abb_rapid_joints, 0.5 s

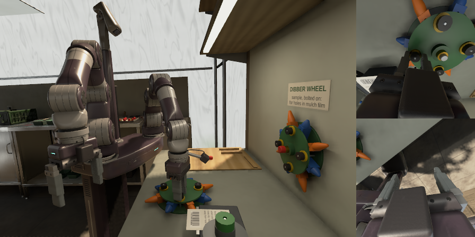R joints 52 -19 41 108 0 49 -52, 230 -402 177, 1 0 -100, 0 -100 0, 94. L joints -47 40 17 76 0 47 -131, 387 -157 58, 0 0 -100, -4 100 0, 32. Torso joints 642. Base. Camera 634 -662 403, -43 89 -15, 90 43 -4
T_ROB_R: MoveAbsJ [51.6,-19.0,41.1,108.1,0.2,49.4,-51.7], vmax, fine, tool0;
T_ROB_R: g_MoveTo 94.0;
T_ROB_L: MoveAbsJ [-46.6,40.1,17.0,76.3,0.0,46.6,-131.3], vmax, fine, tool0;
T_ROB_L: g_MoveTo 32.4;
Set_torso [641.7];
Set_base [0.0,0.0,0.0];

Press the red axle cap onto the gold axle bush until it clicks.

T_ROB_R: MoveAbsJ [51.5,-19.0,41.1,108.1,0.2,49.4,-51.7], vmax, fine, tool0;
T_ROB_L: MoveAbsJ [-41.2,28.8,17.1,88.9,0.0,45.1,-132.2], vmax, fine, tool0;
T_ROB_L: g_MoveTo 33.9;
Set_base [0.0,-0.1,0.0];
